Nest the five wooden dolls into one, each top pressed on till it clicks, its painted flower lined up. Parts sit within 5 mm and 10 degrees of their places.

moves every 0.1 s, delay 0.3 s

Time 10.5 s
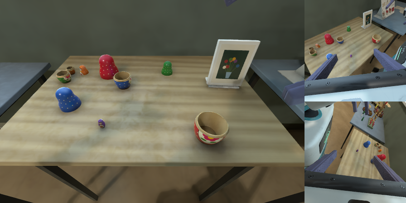C545 R528512285422562511486466593128e624531285 L442516278555560558579487440128e368534210 E489545

hold
R500497500 L500498500e500497500
R500491500e500491500 L500491500e500491500
R500483500e500483500 L500483500e500483500
R500477500e499478501 L500476500e500479505
R500473500e497475503 L500473500e500479514
R500477500e498478502 L500477500e500480509
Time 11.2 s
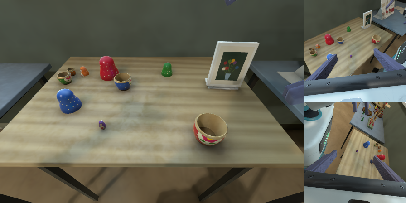C545 R528512285422562511486466593128e624532285 L442516278555560558579487440128e368535210 E489545

R500481500e500481500 L500481501e500480501
R500482500e500481500 L501481500e500481499
R500481500e501481499 L500480500e500480497
R500485500e502484497 L500485500e499480491
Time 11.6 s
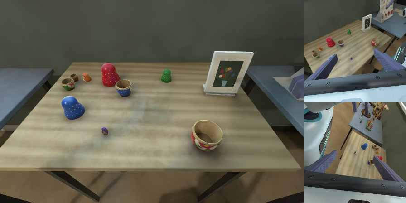C545 R528510285422562511486466593128e623530286 L441514278554560558579487440128e368535214 E489545

R500492500e504490496 L500492500e500486486
Re502497498 Le499495491
R500500500 L500500500
hold
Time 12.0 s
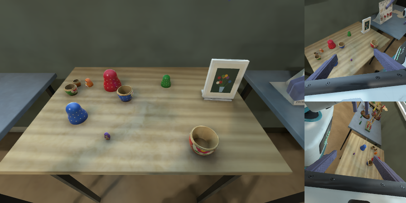C545 R528511285422562511486466593128e623531285 L442515278555560558579487440128e368535212 E489545

hold
hold
B507500494
B521500483
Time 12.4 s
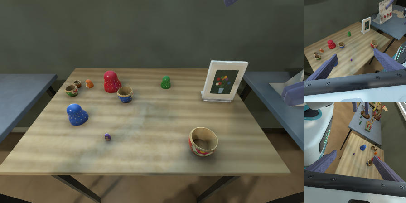C545 R528512285422562511486466593128e624531285 L442516278555560558579487440128e368534210 E489545

B537499471
B546498464
B547498464
L501500500 B539499470
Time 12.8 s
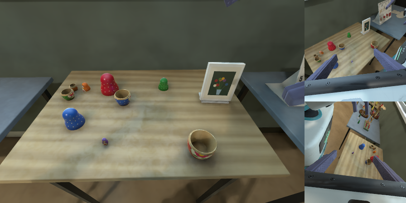C545 R528512285422562511486466593128e623531285 L442516278554560559579487440128e368534207 E489545

B524500481
L500499497
hold
hold
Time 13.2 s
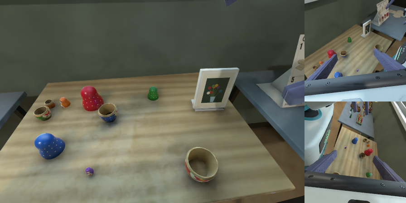C545 R528512285422562510486466593128e624531284 L442516278555561558579486440128e368534207 E489545

hold
hold
hold
hold
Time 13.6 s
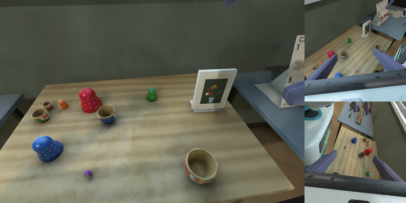C545 R528512285422562511486466593128e624531285 L442516278554560558579487440128e368534211 E489545

L503514498496503502460
L507529497493507505460
L510540496491510508460
L511547496490512509500
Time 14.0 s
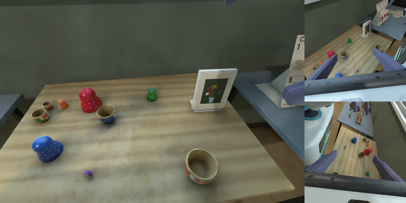C545 R528512285422562511486466593128e624531285 L442516278555561558579487440128e368534210 E489545

L512552498491513510460
L513553501493514509460
L513553502495516509460
L512552503497517508474
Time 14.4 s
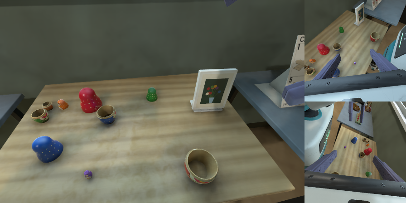C545 R528512285422562511486466593128e624531285 L446535276554574539570486430093e368537214 E489545

L512549505499517506500
L511547505501518505500
L509545505502518504500
L508542505503518502500
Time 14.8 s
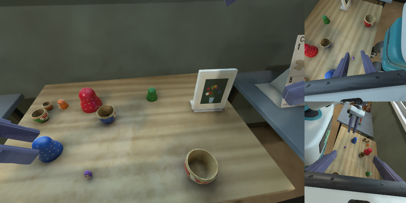C545 R528512285422562511486466593128e624531285 L452559278552583521552489415039e369544223 E489545

L507539505504518500500
L505537504504518499500
L503534503505518498500e503513496
L503531502505517497500e502511495
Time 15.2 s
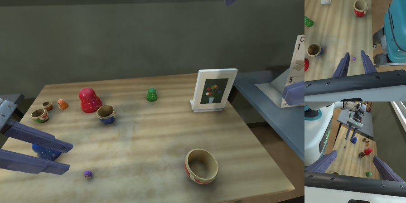C545 R528512285422562511486466593128e624531285 L456578280553585509527493404039e371553228 E489545

L502528501503511497500
L501524501501505499500
L500514500
hold
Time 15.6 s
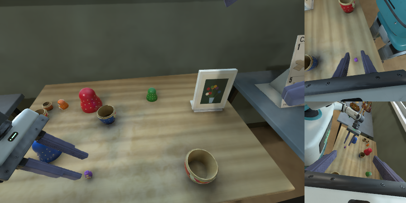C545 R528512285422562511486466593128e624531285 L458593281557582500501499400039e373560227 E489545

hold
hold
L500506501
L500513501501500500500
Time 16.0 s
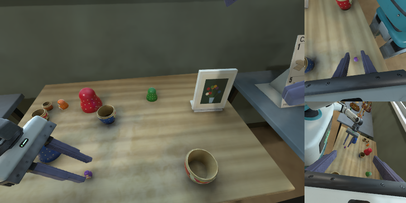C545 R528512285422562511486466593128e624531285 L458598281557582499498500400039e373562226 E489545

L500515501
L499513500500500500500
L500507500
L500502500
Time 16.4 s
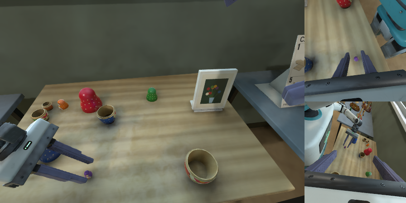C545 R528512285422562511486466593128e624531285 L458602281557582499498500400039e374563225 E489545

hold
hold
L500500500500500500471
hold
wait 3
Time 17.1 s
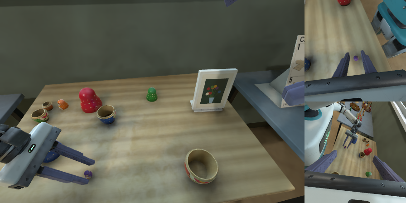C545 R528512285422562511486466593128e624531285 L458604282557582499498500400039e374564224 E489545

hold
hold
hold
L499492500500499500497
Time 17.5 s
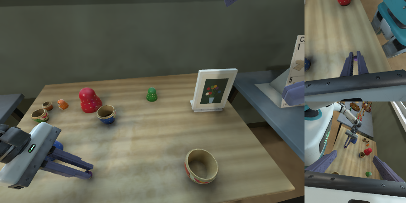C545 R528512285422562511486466593128e624531285 L458604282557582499498500400013e374564224 E489545

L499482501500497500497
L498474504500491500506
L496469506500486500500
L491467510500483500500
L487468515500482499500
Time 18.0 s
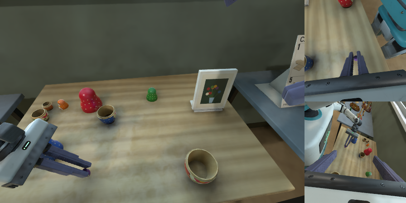C545 R528512285422562511486466593128e624531285 L458599282557582502502500400013e373562224 E489545

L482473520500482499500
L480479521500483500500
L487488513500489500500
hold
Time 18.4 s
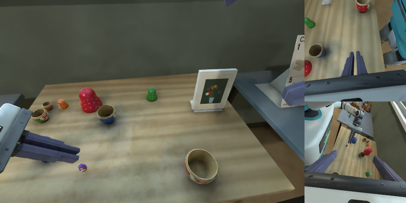C545 R528512285422562511486466593128e624531285 L453585287555582516528500404009e371555222 E489545

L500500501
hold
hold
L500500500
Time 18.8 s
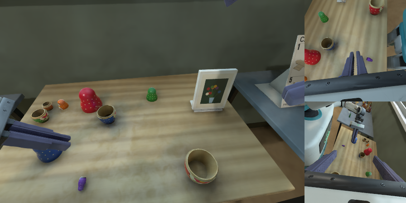C545 R528512285422562511486466593128e624531285 L448581292552582523541500409009e370552220 E489545

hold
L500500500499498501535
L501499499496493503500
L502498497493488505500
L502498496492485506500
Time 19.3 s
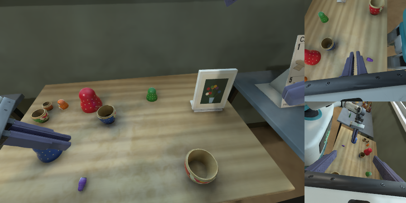C545 R528512285422562511486466593128e624531285 L448581292552582523541500409009e370552220 E489545

L501499495491485507500
L501500495492485507500
L502501494492484506500
L502502493492484506500
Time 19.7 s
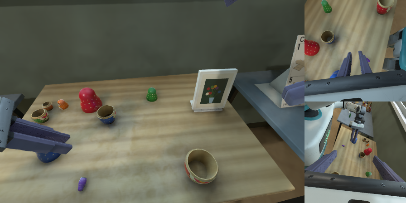C545 R528512285422562511486466593128e624531285 L449580290541588523557495418035e371553227 E489545

L502503492492485507500
L502505491493485507500e508494523
L502506490493484506500e505486517
L502507489493484506500e505481516
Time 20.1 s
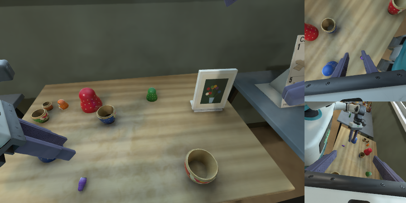C545 R528512285422562511486466593128e624531285 L450581288527594520575492435044e374553238 E489545

L502508489492485506500e504480515
L502510488492485506500e506482515
L502512487492484506500e507486515
L502514485492484506500e507490514
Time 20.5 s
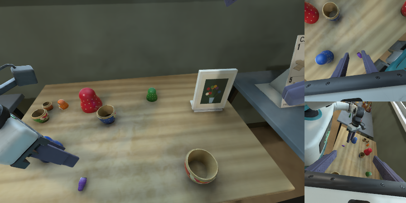C545 R528512285422562511486466593128e624531285 L451584283514598515589494455044e377548247 E489545

L502517485491485505500e507493512
L502521484490486504500e506496509
L502524485490487503500e504504506
L502524489492490501500e502509502
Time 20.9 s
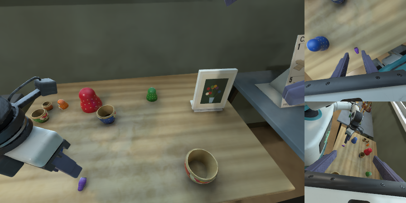C545 R528512285422562511486466593128e624531285 L452589277502600504598499478044e380541254 E489545

L501522493495494500500e501512499
L500513497
L500503499499500499500
hold
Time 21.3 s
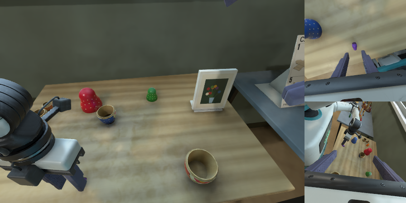C545 R528512285422562511486466593128e624531285 L452600272499600491600501495044e382542256 E489545

L500500500500500500500
L500500500
hold
L500501500
L500506500
L500511500
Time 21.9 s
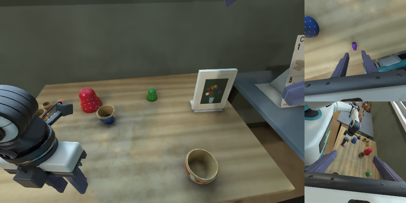C545 R528512285422562511486466593128e624531285 L452602271500599489600500496044e382545256 E489545

L500515501
L500517500
L500516500
L500513500
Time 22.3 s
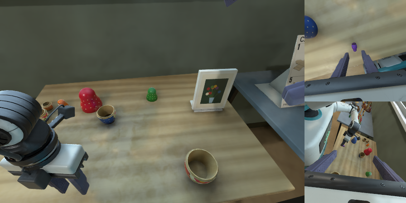C545 R528512285422562511486466593128e624531285 L452605271500599489600500496044e382546255 E489545

L500507500
hold
hold
L500500500500500500464
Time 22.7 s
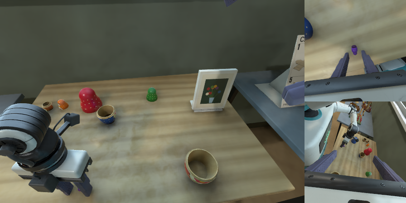C545 R528512285422562511486466593128e624531285 L452611271500599489600500496044e382549255 E489545

hold
hold
hold
hold
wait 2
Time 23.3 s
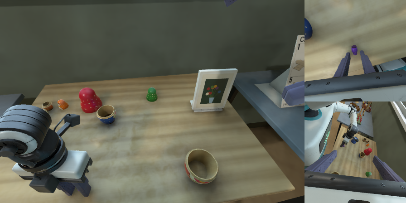C545 R528512285422562511486466593128e624531285 L452611271500599489600500496025e382550254 E489545

hold
L500492500
L500485500501502500500
L500485501500506500500
L499490501500509500500
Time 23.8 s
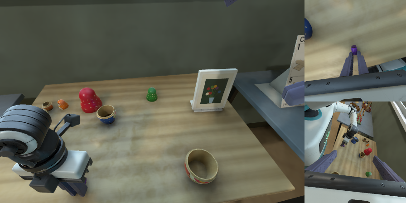C545 R528512285422562511486466593128e624531285 L452611271500599489600500496014e382550255 E489545

L498493503500513500500
L497494506500516500500
L497496508500517500500
L497498509500517500500
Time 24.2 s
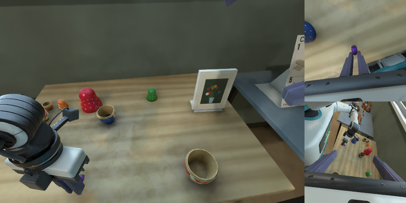C545 R528512285422562511486466593128e624531285 L452605271499599490599500486014e382547256 E489545

L496500510500517500500
L496502509500517500500
L496503508500517500500
L497503508500516500500
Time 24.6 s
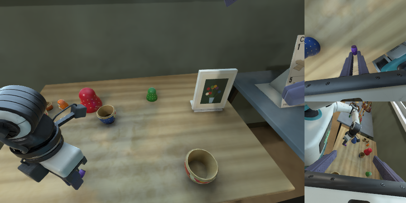C545 R528512285422562511486466593128e624531285 L451604275496599491592500461014e383546257 E489545

L497503507500516500500
L497503506500517500500e502498502
L498503506501517500500e502497502
L498503505501517500500
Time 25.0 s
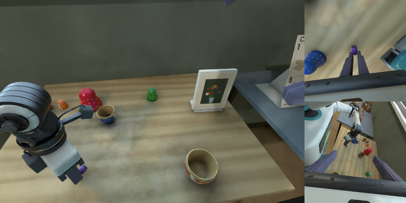C545 R528512285422562511486466593128e624531285 L449605279494599492579500439014e383546258 E489545

L498503503500517500500
L499503502500515500500
L500503502500511500500
L500503501500508500500
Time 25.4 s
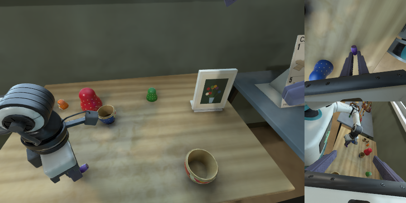C545 R528512285422562511486466593128e624531285 L448606281492599494560500420014e384546258 E489545

L500506500
L500508499
L500507500
L500506500
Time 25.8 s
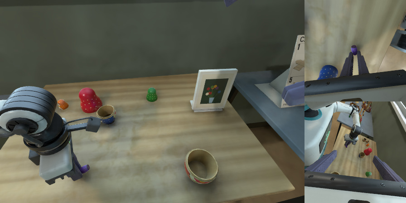C545 R528512285422562511486466593128e624531285 L448608282491599495547500412014e384546259 E489545

L500504500
L500503500
hold
hold
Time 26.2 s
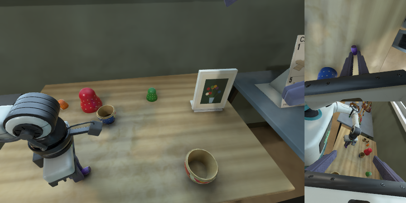C545 R528512285422562511486466593128e624531285 L448611282491599495547500412014e384548258 E489545

hold
L500500500500500500530
hold
hold
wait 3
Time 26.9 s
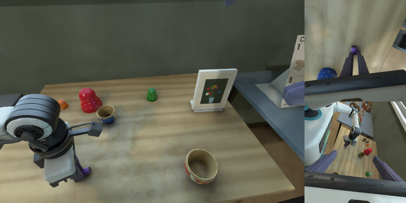C545 R528512285422562511486466593128e624531285 L448612282491599495547500412014e384548258 E489545

hold
hold
hold
hold
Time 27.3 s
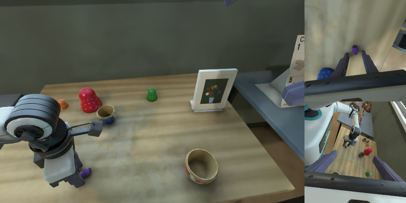C545 R528512285422562511486466593128e624531285 L448612282491599495547500412044e384548258 E489545

L500497500501500498500
L500494500502501496500
L500493500504501491500
L501493500507500486500
L500492500508500484500
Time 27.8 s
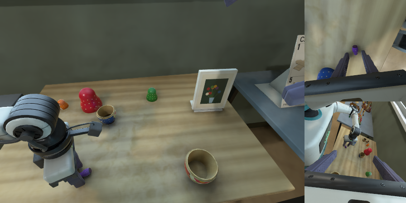C545 R528512285422562511486466593128e624531285 L448611282493600496547500412044e382548256 E489545

L500491501508501484500
L501491501508501484500
L502491500508501483500
L501490500508500483500
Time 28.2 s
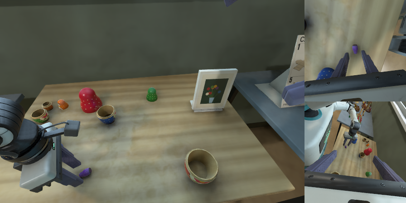C545 R528512285422562511486466593128e624531285 L448608282510599505546500411044e375547243 E489545

L501490500508500483500
L502491501508501483500
L503492501508501483500
L504494501508501483500
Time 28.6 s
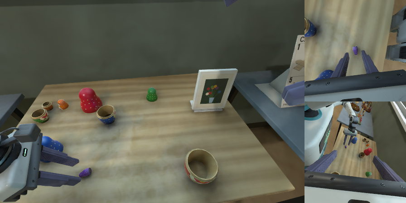C545 R528512285422562511486466593128e624531285 L448604282534592517545500411044e369543221 E489545

L504496501509501483500
L504498501508500483500
L504499502508500484500
L502500502506501488500
